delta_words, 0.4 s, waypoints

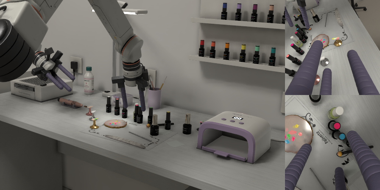R -9 414 1432, 14 95 27, 42 -30 85, 71. L -280 358 1480, 72 46 -52, -62 10 -78, 50. Camera 501, 1 26 97, 100 -3 0

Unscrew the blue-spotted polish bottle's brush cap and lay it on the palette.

R right 2 down 2 away 3 tipaway 0 L right 0
